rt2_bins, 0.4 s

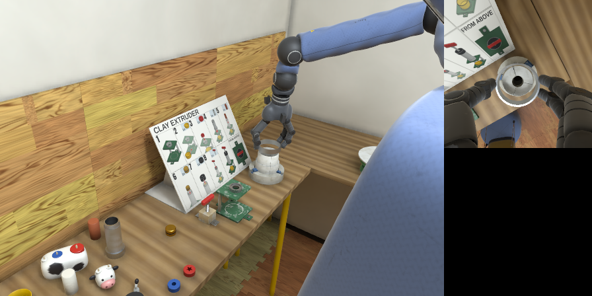R 769 -332 146, 17 -4 -98, -21 -98 1, 81, tips 0 -54 177, 15 49 178, -15 50 178. Camera -80 465 721, 73 -50 -47, -55 -84 4

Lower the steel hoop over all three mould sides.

0 130 128 121 127 126 126 143 128 128 128 128 128 128 128 128 128
